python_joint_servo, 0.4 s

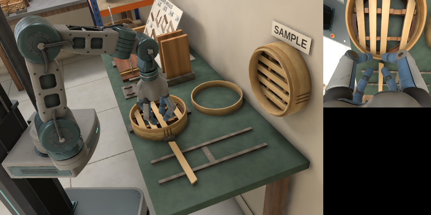R joints 45 -79 3 118 0 59 54, 437 61 109, 0 0 -100, 95 -33 0, 40, tips 0 -29 158, 29 0 158, 0 29 158, -29 0 157. Torso joints 473. Base. Camera 624 -701 720, -17 79 -59, 98 11 -15
arm.servo_j([0.782, -1.383, 0.048, 2.055, -0.003, 1.035, 0.935])
arm.gripper.move(0.040)
arm.move_thumb(0.000, -0.029, 0.158)
arm.move_index(0.029, 0.000, 0.158)
arm.move_middle(0.000, 0.029, 0.158)
arm.move_ring(-0.029, 0.000, 0.157)
torso.move(0.473)
base.move(0.000, 0.000, 0.000)

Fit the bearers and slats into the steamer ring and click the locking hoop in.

arm.servo_j([0.872, -1.176, 0.156, 1.941, 0.008, 1.041, 0.631])
arm.move_middle(0.000, 0.030, 0.157)
